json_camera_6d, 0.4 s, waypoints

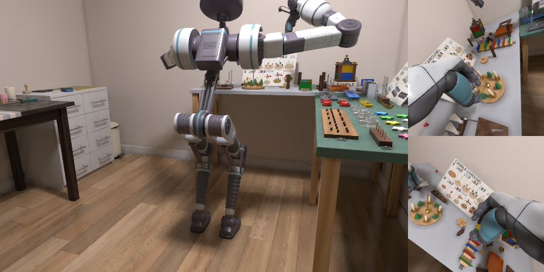R 579 -652 1969, 1 97 26, 18 -26 95, 30, tips 21 33 153, 34 83 155, 9 83 154. L 275 -542 2126, 8 97 25, -96 14 -25, 20, tips 21 -38 153, 34 -78 154, 9 -78 154. Base. Camera 1032, -2 -97 -26
{"right": {"position": [0.579, -0.652, 1.969], "rotation": [-0.985, -0.035, 0.172, 0.175, -0.259, 0.950], "gripper": 0.030, "thumb": [0.021, 0.033, 0.153], "index": [0.034, 0.083, 0.155], "middle": [0.009, 0.083, 0.154]}, "left": {"position": [0.275, -0.542, 2.126], "rotation": [0.278, 0.220, -0.935, -0.957, 0.142, -0.252], "gripper": 0.020, "thumb": [0.021, -0.038, 0.153], "index": [0.034, -0.078, 0.154], "middle": [0.009, -0.078, 0.154]}, "base": [0.000, 0.000, 0.000]}

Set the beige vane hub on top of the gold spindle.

{"right": {"position": [0.611, -0.544, 2.087], "rotation": [-0.933, -0.078, 0.351, 0.359, -0.267, 0.894], "gripper": 0.030, "thumb": [0.021, 0.032, 0.154], "index": [0.034, 0.083, 0.155], "middle": [0.009, 0.083, 0.154]}, "left": {"position": [0.244, -0.585, 2.285], "rotation": [0.403, 0.214, -0.890, -0.914, 0.138, -0.381], "gripper": 0.020, "thumb": [0.021, -0.038, 0.153], "index": [0.034, -0.078, 0.155], "middle": [0.009, -0.079, 0.154]}, "base": [0.000, 0.000, 0.000]}
